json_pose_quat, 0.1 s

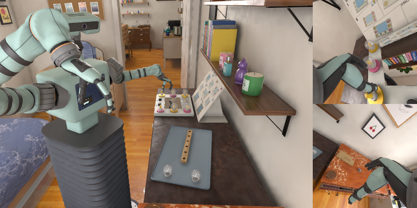R 451 -330 494, 0 0 -100, 100 0 0, 81, tips 13 -10 103, 18 89 104, 3 90 105. L 120 747 91, 0 0 -100, -52 -85 0, 53, tips 13 -5 105, 18 -70 105, 4 -70 105. Base. Camera 810 -661 713, -44 79 -43, 88 48 -2
{"right": {"position": [0.451, -0.330, 0.494], "rotation": [0.001, -0.706, -0.708, 0.000], "gripper": 0.081, "thumb": [0.013, -0.010, 0.103], "index": [0.018, 0.089, 0.104], "middle": [0.003, 0.090, 0.105]}, "left": {"position": [0.120, 0.747, 0.091], "rotation": [0.002, 0.963, -0.269, -0.001], "gripper": 0.053, "thumb": [0.013, -0.005, 0.105], "index": [0.018, -0.070, 0.105], "middle": [0.004, -0.070, 0.105]}, "base": [0.000, 0.000, 0.000]}

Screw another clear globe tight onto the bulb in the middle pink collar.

{"right": {"position": [0.452, -0.330, 0.494], "rotation": [0.002, -0.707, -0.708, 0.001]}, "left": {"position": [0.120, 0.760, 0.090], "rotation": [0.002, 0.972, -0.235, -0.001], "gripper": 0.056, "index": [0.018, -0.074, 0.105], "middle": [0.003, -0.073, 0.105]}}
